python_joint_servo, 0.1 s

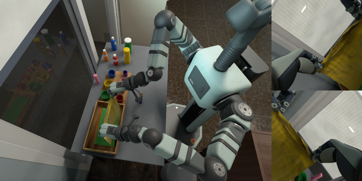R joints 140 2 48 106 64 14 22, 570 -85 262, 33 -9 -94, 90 -25 35, 0, tips 10 34 105, 18 40 105, 3 42 106, -11 39 103. L joints 102 37 90 88 44 12 -70, 647 86 259, 30 -18 -94, -82 46 -35, 0, tips 16 -35 104, 23 -43 106, 4 -39 104, -10 -38 102. Torso joints 727. Base. Camera 576 306 971, -16 -47 -87, -95 30 1
right.servo_j([2.449, 0.038, 0.839, 1.853, 1.109, 0.245, 0.392])
right.gripper.move(0.000)
right.move_thumb(0.010, 0.034, 0.105)
right.move_index(0.018, 0.040, 0.105)
right.move_middle(0.003, 0.042, 0.106)
right.move_ring(-0.011, 0.039, 0.103)
left.servo_j([1.785, 0.644, 1.572, 1.538, 0.773, 0.209, -1.219])
left.gripper.move(0.000)
left.move_thumb(0.016, -0.035, 0.104)
left.move_index(0.023, -0.043, 0.106)
left.move_middle(0.004, -0.039, 0.104)
left.move_ring(-0.010, -0.038, 0.102)
torso.move(0.727)
base.move(0.000, 0.000, 0.000)

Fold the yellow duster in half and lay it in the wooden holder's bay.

right.move_thumb(0.015, 0.058, 0.095)
right.move_index(0.016, 0.029, 0.100)
right.move_middle(0.004, 0.034, 0.102)
left.move_thumb(0.015, -0.053, 0.096)
left.move_index(0.017, -0.030, 0.100)
left.move_middle(0.004, -0.034, 0.102)
left.move_ring(-0.010, -0.039, 0.102)
